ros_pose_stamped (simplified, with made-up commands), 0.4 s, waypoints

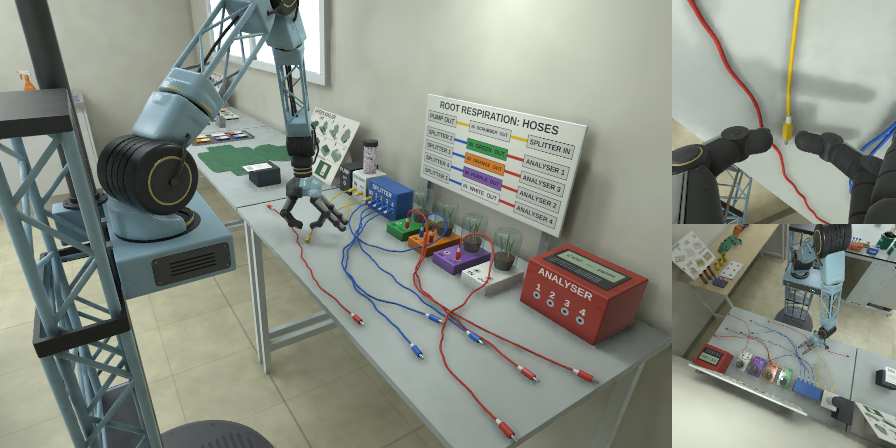R 531 294 45, -2 -10 -100, 77 -63 5, 22, tips 0 -24 158, 30 125 157, 0 22 160, -30 125 157. Base. Camera -23 -838 659, 46 78 -43, 86 -51 0
pose: {position: {x: 0.5313, y: 0.2943, z: 0.0449}, orientation: {x: 0.903, y: 0.427, z: -0.028, w: 0.041}}
gripper: {position: 0.0222}
thumb: {thumb_x: 0.0000, thumb_y: -0.0239, thumb_z: 0.1580}
index: {index_x: 0.0303, index_y: 0.1245, index_z: 0.1572}
middle: {middle_x: 0.0000, middle_y: 0.0216, middle_z: 0.1601}
ring: {ring_x: -0.0303, ring_y: 0.1249, ring_z: 0.1568}
base: {forward: 0.0000, left: 0.0000, turn_left: 0.000}

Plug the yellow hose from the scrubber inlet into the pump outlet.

pose: {position: {x: 0.5359, y: 0.2920, z: 0.0360}, orientation: {x: 0.909, y: 0.413, z: -0.029, w: 0.041}}
gripper: {position: 0.0221}
thumb: {thumb_x: 0.0000, thumb_y: -0.0240, thumb_z: 0.1579}
index: {index_x: 0.0303, index_y: 0.1247, index_z: 0.1573}
middle: {middle_x: 0.0000, middle_y: 0.0217, middle_z: 0.1600}
ring: {ring_x: -0.0303, ring_y: 0.1252, ring_z: 0.1565}
base: {forward: 0.0001, left: 0.0000, turn_left: 0.000}
